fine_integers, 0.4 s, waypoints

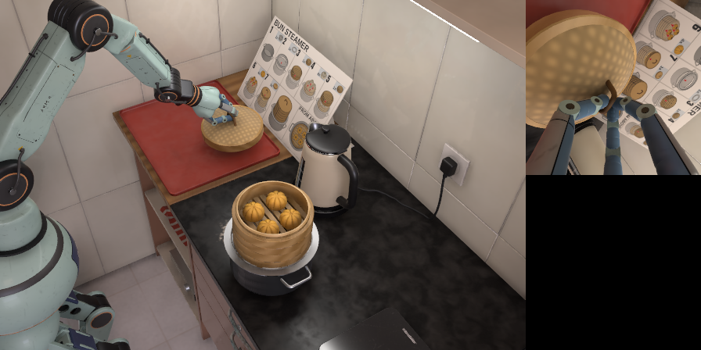R 628 158 128, 74 -1 -67, 67 -2 74, 3, tips 0 -16 146, 5 3 146, -6 3 146. Base. Camera 38 -1018 1159, 36 61 -70, 86 -51 0
62783,15781,12830,17472,17034,7686,260,0,-1561,14634,473,266,14625,-630,272,14587,0,0,0

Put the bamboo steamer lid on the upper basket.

61013,12576,21281,17433,17063,7744,166,0,-290,14041,-1148,-665,13481,900,-550,13554,-10,-9,0
